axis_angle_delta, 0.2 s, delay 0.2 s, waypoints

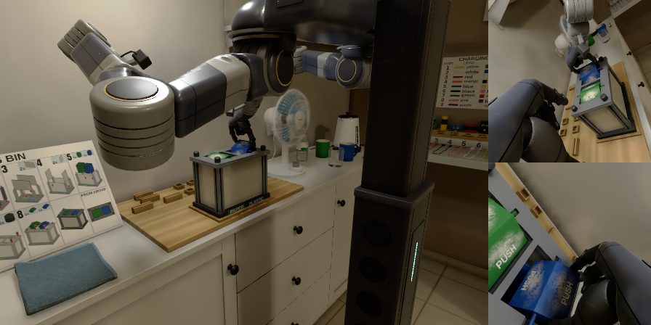R 419 -69 232, -1 -36 -93, 100 0 0, 46, tips 15 5 125, 15 89 126, 6 44 67, -9 40 60, -21 39 54. L 342 286 354, 9 -30 -95, -30 90 -31, 63, tips 15 7 124, 16 -100 126, 7 -43 74, -10 -40 66, -22 -39 60. Base. Camera -317 658 449, 69 -67 -27, -70 -71 -2

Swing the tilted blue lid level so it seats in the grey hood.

right position: -0.2 0.1 0.0; rotation: 0.93 -0.36 0.02 1.0; gripper: 3.1; thumb: 0.1 2.9 -0.3; index: 0.2 -2.8 -0.3; middle: 0.0 0.0 -0.1; ring: 0.0 0.0 -0.1; little: 0.1 -0.1 0.0
left position: 0.0 0.0 0.0; rotation: -0.14 0.27 0.95 0.7; gripper: 6.3; thumb: 0.0 0.0 0.0; index: 0.0 0.1 0.0; middle: 0.0 0.0 -0.1; ring: 0.0 0.0 0.0; little: 0.1 0.0 -0.1
base: 0.0 0.0 0.0
